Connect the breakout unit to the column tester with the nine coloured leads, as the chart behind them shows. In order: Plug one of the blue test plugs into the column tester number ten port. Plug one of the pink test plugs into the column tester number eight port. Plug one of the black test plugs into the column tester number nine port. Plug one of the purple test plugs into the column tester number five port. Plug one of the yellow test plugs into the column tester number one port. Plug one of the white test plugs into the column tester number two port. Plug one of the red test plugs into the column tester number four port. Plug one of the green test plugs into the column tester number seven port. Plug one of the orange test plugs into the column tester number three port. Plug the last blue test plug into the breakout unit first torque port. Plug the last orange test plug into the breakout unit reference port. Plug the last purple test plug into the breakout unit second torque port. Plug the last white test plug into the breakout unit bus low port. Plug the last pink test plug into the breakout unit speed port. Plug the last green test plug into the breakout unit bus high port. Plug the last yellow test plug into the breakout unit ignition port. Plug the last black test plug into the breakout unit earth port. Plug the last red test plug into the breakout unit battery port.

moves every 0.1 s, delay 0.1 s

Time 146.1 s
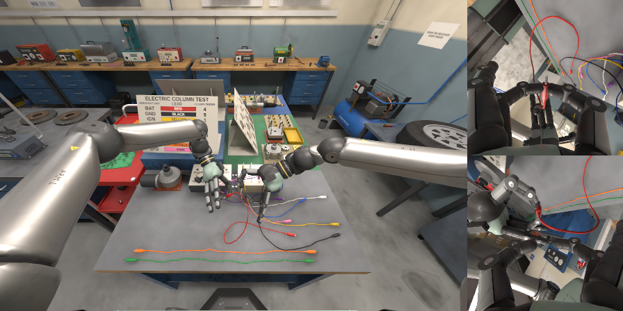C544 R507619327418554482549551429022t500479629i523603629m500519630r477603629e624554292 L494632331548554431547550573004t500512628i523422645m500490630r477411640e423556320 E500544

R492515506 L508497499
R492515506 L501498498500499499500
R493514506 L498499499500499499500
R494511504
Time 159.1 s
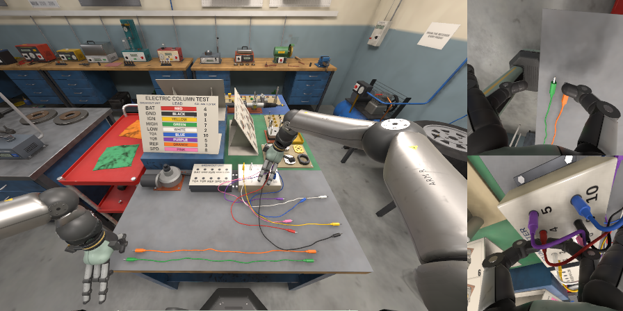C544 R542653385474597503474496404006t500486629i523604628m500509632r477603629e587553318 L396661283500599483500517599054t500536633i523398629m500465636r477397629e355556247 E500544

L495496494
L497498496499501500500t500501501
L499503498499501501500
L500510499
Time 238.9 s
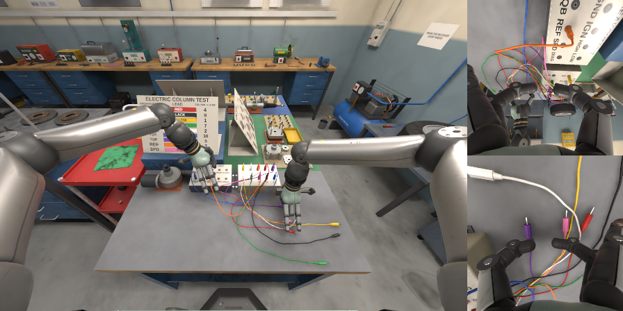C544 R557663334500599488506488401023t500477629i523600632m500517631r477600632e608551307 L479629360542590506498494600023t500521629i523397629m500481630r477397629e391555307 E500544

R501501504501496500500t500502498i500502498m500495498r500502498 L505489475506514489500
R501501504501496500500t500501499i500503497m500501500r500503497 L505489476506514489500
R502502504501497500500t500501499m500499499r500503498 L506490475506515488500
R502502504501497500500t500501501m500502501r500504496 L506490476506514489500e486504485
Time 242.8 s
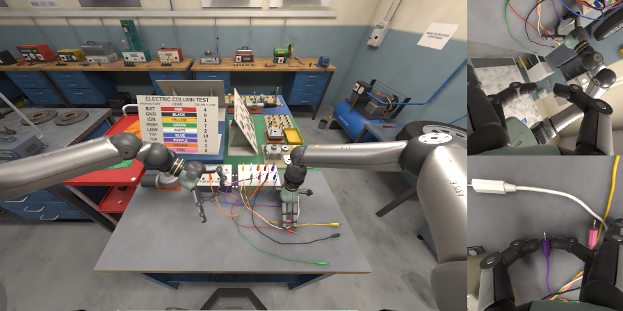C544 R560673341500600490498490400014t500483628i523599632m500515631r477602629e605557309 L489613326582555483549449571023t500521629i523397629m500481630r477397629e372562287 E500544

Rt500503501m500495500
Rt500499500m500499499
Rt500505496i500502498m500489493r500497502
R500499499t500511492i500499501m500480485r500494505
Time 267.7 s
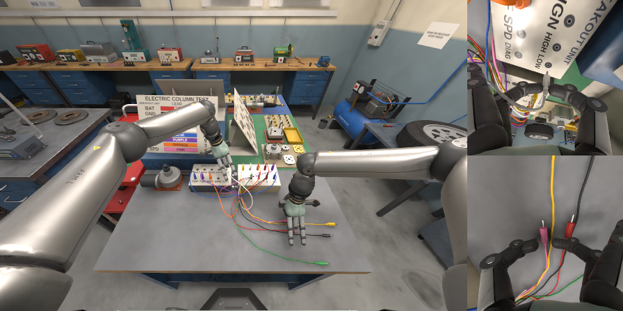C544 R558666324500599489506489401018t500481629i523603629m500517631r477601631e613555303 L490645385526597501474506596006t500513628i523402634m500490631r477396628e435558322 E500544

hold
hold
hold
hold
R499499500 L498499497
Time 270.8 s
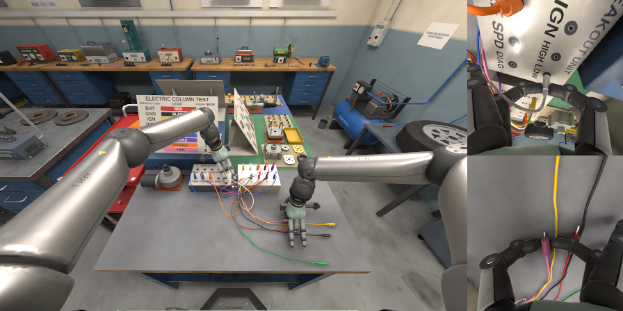C544 R561672324500599490506490401018t500482629i523603629m500517631r477601631e614558303 L489651386527596502475505597006t500513628i523402634m500490630r477396628e435562322 E500544

R499500500t500499501 L499499499500500500500
L499495499
Rm500500499
hold
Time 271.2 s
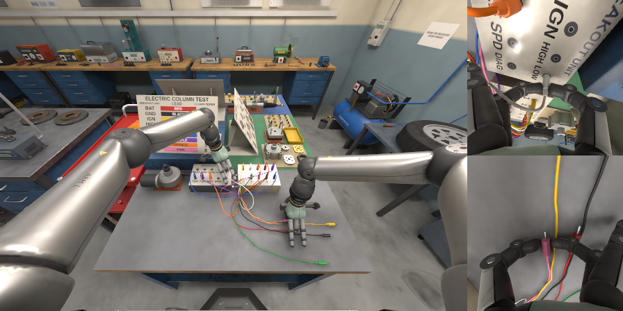C544 R560672324500599489506489401017t500482628i523603629m500517631r477601631e614558302 L489652386526596501475506597006t500513628i523402634m500490631r477396628e435562321 E500544

Rt500498501
hold
Rm500500501 L499499498
L498503498
L498507498
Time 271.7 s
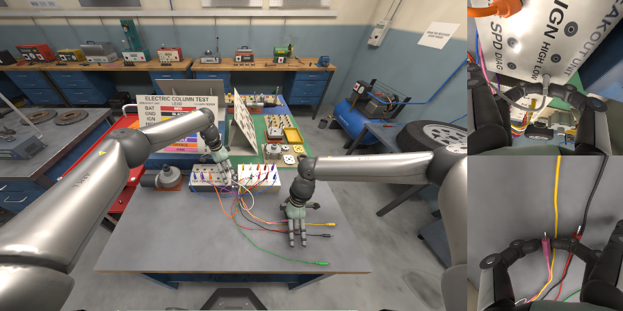C544 R560672324500599490506490401017t500482628i523603629m500517630r477601631e614558302 L489652385527596502475505597006t500513628i523402634m500490631r477396628e435562321 E500544

Rt500498501 L498511498
Rt500498501
Rt500499501 L498505498
L498500498
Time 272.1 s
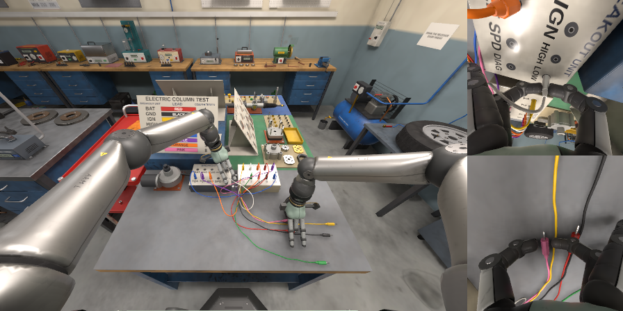C544 R560672324500599490506490401019t500481629i523603629m500517631r477601631e614558303 L489652387527596502474505597006t500513628i523402634m500489630r477396628e435563322 E500544

L498499498
hold
Rt500498502
hold
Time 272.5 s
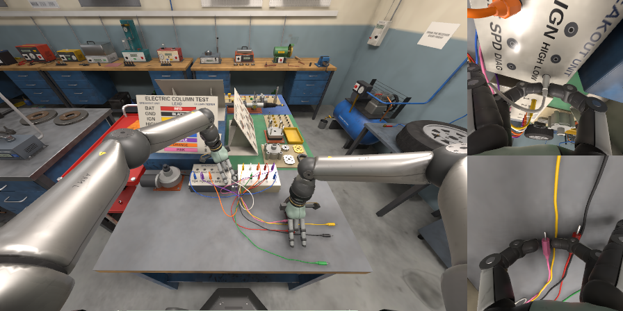C544 R560672324500599490506490401018t500482629i523603629m500517631r477601631e614558302 L489652386527596502475505597006t500513628i523402634m500490631r477396628e435562321 E500544

Rt500501501m500498500r500502498 L499500498t500501501i500496496m500506496r500501501
Rt500504500m500495500 Lt500506501m500493499
R500500499500501500500t500504500m500495500 Lt500510502m500489499
Rt500504500m500495500 Lt500509501i500498498m500488499
Rt500503500m500495500 L499499498500501500500t500505500m500494500
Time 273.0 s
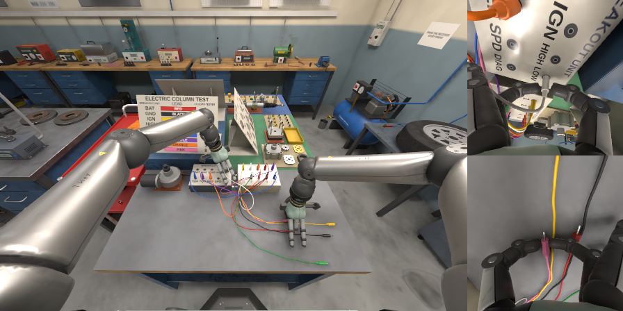C544 R561672324500599490506490401011t500485629i523603629m500513630r477600631e614558302 L489652386527596502474505597019t500519629i523403634m500483630r477397629e435562321 E500544

Rt500503500m500498500 L499497497t500501500m500499501
Rt500503498i500499501m500493496r500502498 L501496498t500499500m500502501
Rt500510494i500497503m500482489r500499501 L508496500t500499500
R499498499t500516489i500494505m500474481r500496503 L513492500
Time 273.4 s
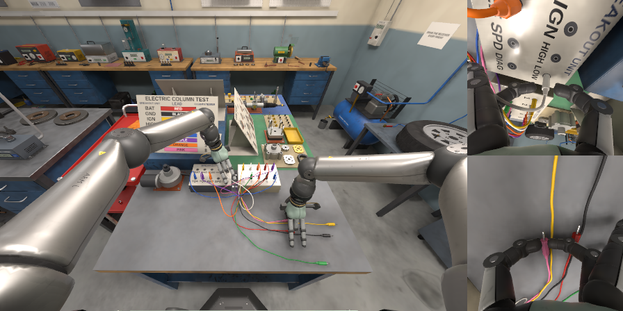C544 R561672324500599489506489401006t500486629i523602630m500510630r477600632e614558302 L490651386527596501475505597024t500521629i523404635m500480630r477397629e435562321 E500544

R499493499t500517488i500493506m500474480r500494505 L512482497501502498500
R500485499499499501500i500494505r500493505 L508470491503504496500
R499473499498499503500i500494505r500493505 L503458483504507494500
R496463499496499504500t500516489i500494505r500494504 L501454475505510492500
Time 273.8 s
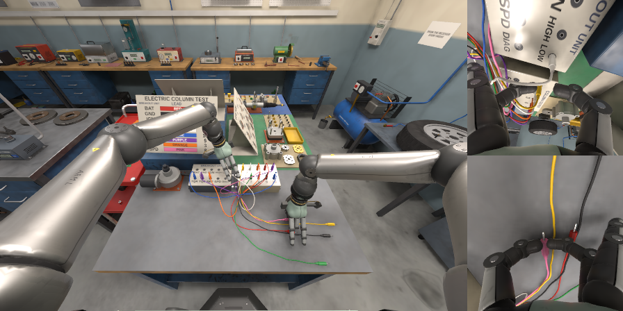C544 R560668323499599488506488401004t500488628i523595636m500509630r477593637e614557301 L494642384530595503480504598023t500521629i523404635m500481631r477397629e433559321 E500544

R491458499494498506500r500494504 L498464470506513491500i500496497
R484460501492497508500 L495476467506514490500
R474468504491497510500 L493483465506515488500
R467477505489497511500e482493515 L493486465506515488500i500496496
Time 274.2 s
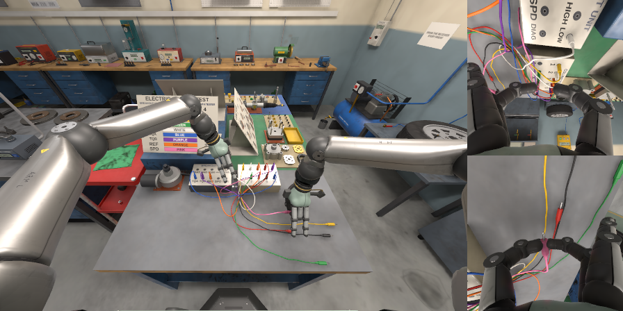C544 R556651324489597479511480403004t500488628i523588640m500509630r477587641e617550299 L494628372543590505498496600023t500521629i523401633m500481630r477397629e413555318 E500544

R462484505489496511500 L493486465507515488500i500496497
R461487505489496512500 L493486465507515488500
R462489504489497512500 L493487465506515489500
R462488504489497512500 L494486465507515489500
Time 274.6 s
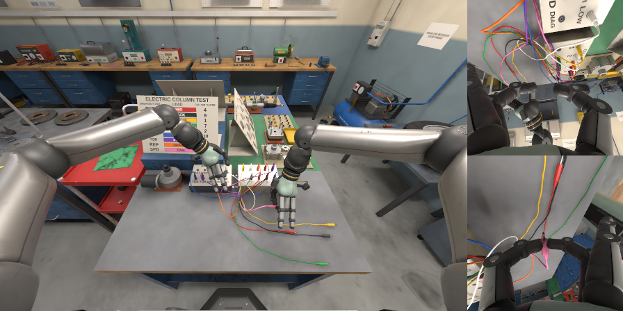C544 R540645326475589463521467408004t500488628i523588641m500509630r477586642e610549306 L492623357559581502518484597023t500521629i523399630m500481631r477397629e395559308 E500544

R462488504489497512500 L494486465507515488500
R462488504490497512500 L494486465507515488500
R461488505490496512500 L494486466507515488500
R462489504489496512500 L494486466507515489500
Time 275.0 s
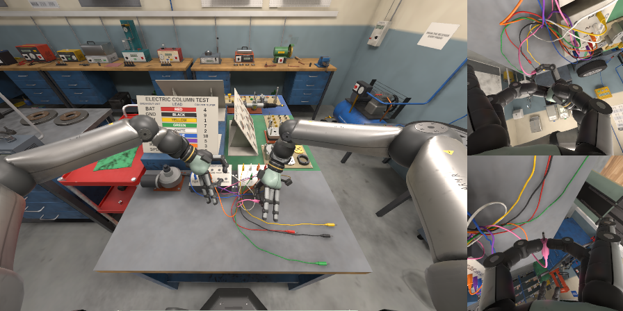C544 R523639329462577448532458415004t500488628i523588641m500509630r477586642e599553313 L490617342571570496535469588023t500521629i523398629m500481631r477397629e382562298 E500544

R462489504489497512500 L494487466507515489500
R463489504490497512500 L496489469506514489500
R467490503491497511500 L499496476505512491500
R472491503492498509500 L503506486504509493500
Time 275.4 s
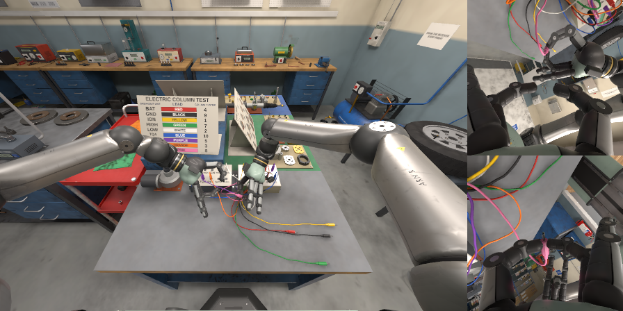C544 R506635331453560435544452424004t500488628i523588641m500509630r477586642e582556319 L488612329580559487546454576023t500521629i523397629m500481630r477397629e374564289 E500544

R480493502494499506500 L509519498502505496500e507508508
R489495501497499504500 L513528508501502498500
R497497500 L514530513
R501499499500500501500 L513528512
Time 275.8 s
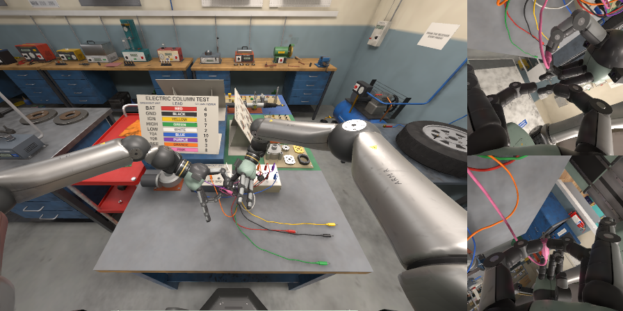C544 R498631332450551429550450429004t500488628i523588641m500509630r477586642e570556321 L492620329582555483549449571023t500521629i523397629m500481631r477397629e376567290 E500544

R501500497 L510521508
L506513504
L503506501
hold
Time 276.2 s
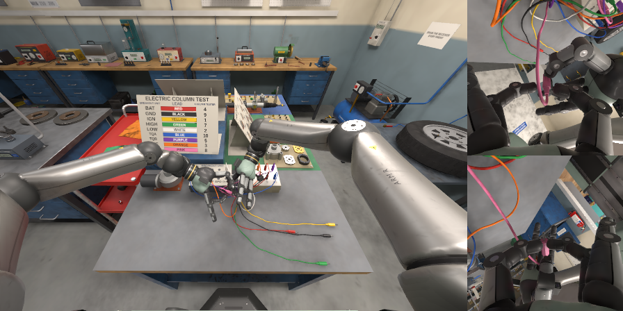C544 R498631332450550429550450429004t500488628i523588641m500509630r477586642e569556321 L495628333582555483549449571023t500521629i523397629m500481631r477397629e380571294 E500544

hold
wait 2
R502499498
R503500497 L502499500
L503499500
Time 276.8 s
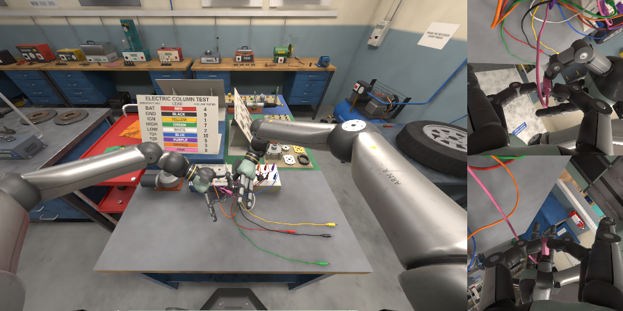C544 R499631332450550429550450429004t500488628i523588641m500509630r477586642e570556321 L495629333582555483549449571023t500521629i523397629m500481631r477397629e380572294 E500544

hold
hold
hold
L500500497t500498500m500502500
L499501497t500495500m500505500
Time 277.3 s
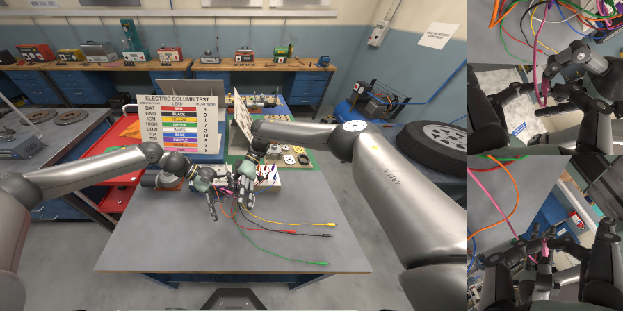C544 R499632332450550429550450429004t500488628i523588641m500509630r477586642e570557321 L496629333582555483549449571023t500521629i523397629m500481631r477397629e381572295 E500544

hold
Lt500496500m500505500
Lt500499500m500505500
Lt500502500m500505500
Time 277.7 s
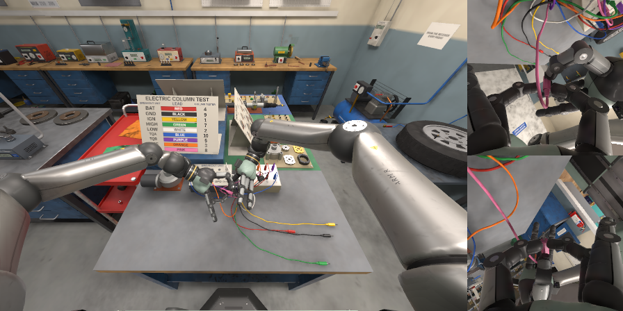C544 R499632332450550429550450429004t500488628i523588641m500509630r477586642e570557321 L495629333582555483549449571014t500517629i523397629m500485631r477397629e381572294 E500544

L501499498m500505500
Lm500505500
Lm500502500
Lt500492496i500502502m500509494r500502502
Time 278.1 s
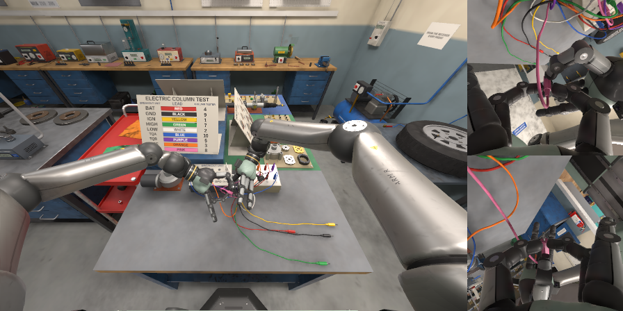C544 R499632332450550429550450429004t500488628i523588641m500509630r477586642e570557321 L495629333582555483549449571010t500519629i523397629m500491631r477397629e381572294 E500544

Lt500485492i500506505m500519486r500505504
Lt500481488m500525479r500506505
Lt500483489i500506505r500506505
Lt500482489i500506505m500526479r500506505
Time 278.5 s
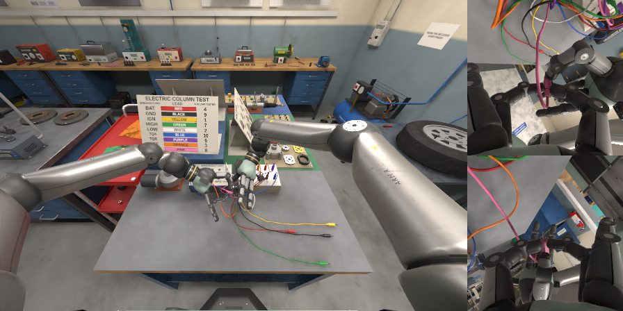C544 R499632332450550430550450429004t500488628i523588641m500509630r477586642e570557321 L495629333582555483549449571006t500516628i523403634m500492630r477402633e381572294 E500544

Rt500512492i500501500m500479486r500499500 Li500506505r500506505
Rt500504498m500492496 Li500507505r500507505
Rt500499500m500499500r500501500 Li500504503m500527478
R501499498499501500500i500500501m500501500
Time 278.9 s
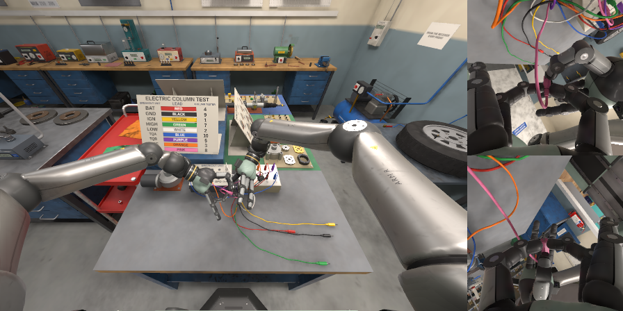C544 R499632332450551430550450429005t500487628i523588641m500510630r477585642e570556321 L495629333582555483549449571006t500515629i523410639m500491631r477409639e381572294 E500544

Rt500499500 Li500501501r500502501
R500500497500500500500m500500499 Lr500503501
R501500498t500497500i500499500m500502500
R506501500t500494500i500506496m500506500r500505497 Lr500504502
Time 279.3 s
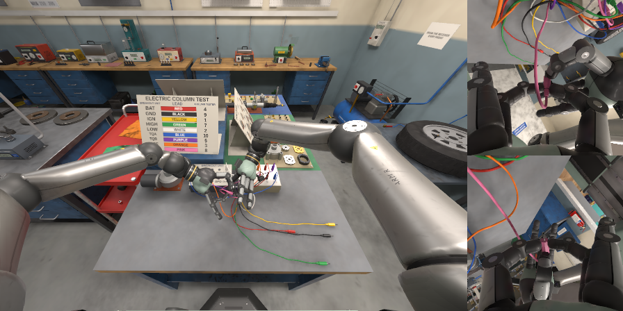C544 R499632332450550429550450429008t500486628i523587642m500511630r477587642e570557321 L495629333582555483549449571006t500515629i523411640m500491631r477414641e381572294 E500544

R514503503t500493500i500510493m500507500r500509493 Lr500506503
R526505502502501498500t500497500i500509494m500504500r500508494 L500500501499498501500
R537508498504502496500t500500501i500510492r500507495 L499500505498496503500r500505502
R543508485506503493500i500508493r500512490 L497499509496492506500r500504502
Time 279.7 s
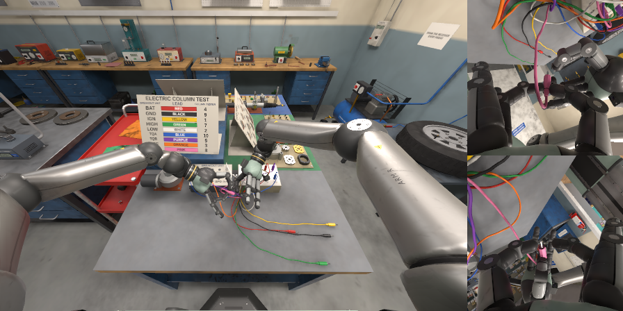C544 R507634333451553431548450428019t500480628i523594636m500517630r477591639e573556321 L495629333582556484548451573006t500515629i523411640m500491631r477419644e381572294 E500544

R544506473509503489500i500507494e562497480 L496499513494489509500
R545505466511504487500i500507494r500507494e566494474 L495499516493487511500
R542505466511504488500i500504496r500506494 L494499516493486511500
R541506466510504488500i500503497r500504496 L493499517493486511500
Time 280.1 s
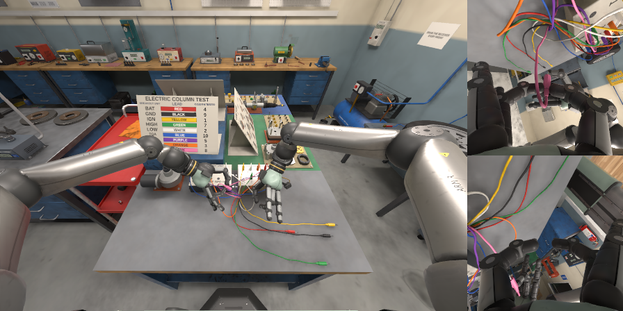C544 R523637324456567440537453420018t500481629i523600632m500517630r477598633e599555312 L493629339577564491542462582006t500515629i523411640m500491631r477422645e381570296 E500544

R541505466510504487500r500504496 L492500519493486511500
R542505466511504487500 L492500520493486511500
R542506466511504487500r500504496 L493500518493486511500
R542506465510504487500 L493499518494486511500
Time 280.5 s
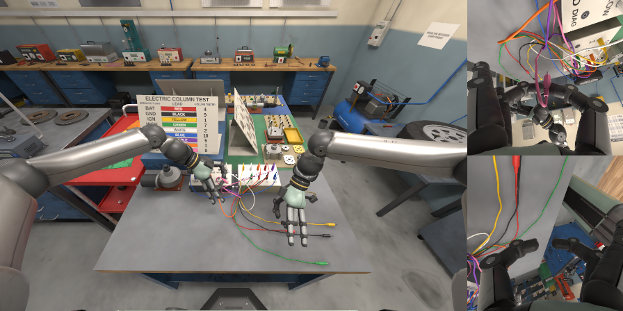C544 R544640309467584457522462410018t500481629i523602629m500517630r477599632e619552298 L489630349565576499526478594006t500515629i523411640m500491631r477422645e385566300 E500544

R542506465510504488500 L494499518494486511500
R542507465511504487500 L493500518493486511500
R541507466511505487500r500504496 L493500518493486511500
R541508466510505487500 L492500519493485512500
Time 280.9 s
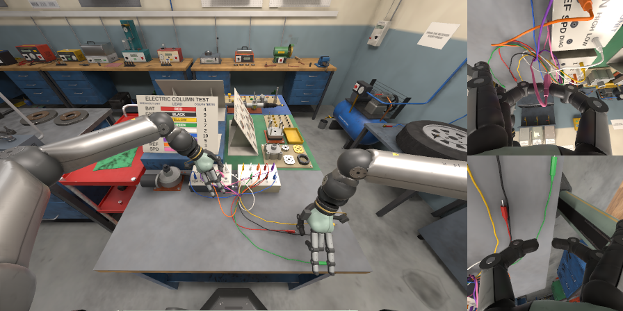C544 R562644295482595473510474404018t500481629i523602629m500517630r477598633e633552281 L485630357552585503508491599006t500515629i523411640m500491631r477422645e391562306 E500544

R540512468510504488500 L492500519493485512500
R534519475509503489500r500504496 L493500518493486511500t500482488m500528478
R526527483507503491500 L493502518493486511500e530482516
R515534495e499508501 L493508517494488510500e530482515
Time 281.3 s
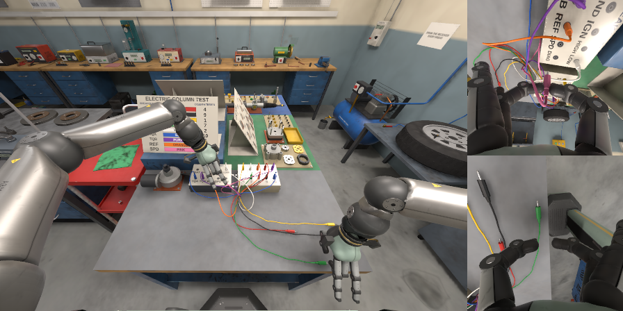C544 R578651283497599487501487401018t500481629i523602629m500517630r477598633e641554264 L482631366536593503487502599006t500515629i523411640m500491631r477422645e401558313 E500544

R505535505501500498500r500504496 L494516514495490508500e526492512
R500528507501500499500 L496525508497494505500
R498518504 L497529503
R498508501 L498525499
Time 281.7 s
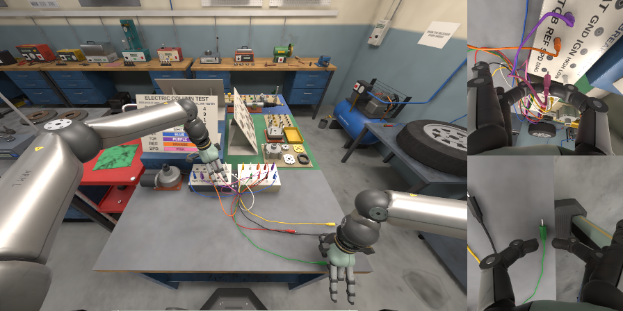C544 R581663284500599489499489401018t500481629i523602629m500517630r477598633e640558265 L480638371527596501475506597006t500515629i523411640m500491631r477422645e411553316 E500544

Rr500504496 L499518498501499500500
L499510497
hold
hold
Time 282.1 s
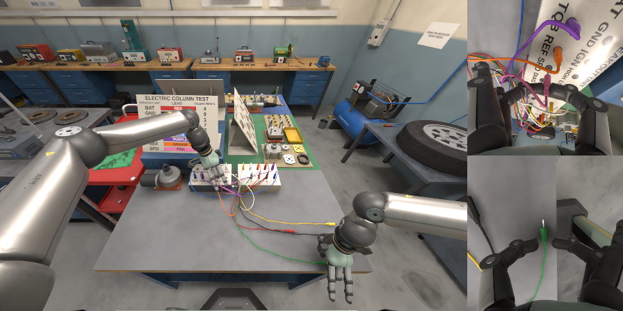C544 R581665285500599489499489401018t500481629i523602629m500517630r477598634e640558266 L480645371526596501474506596006t500515629i523411640m500491631r477422645e412558317 E500544

Rr500504496
hold
R498498500
R497498500 L497499498
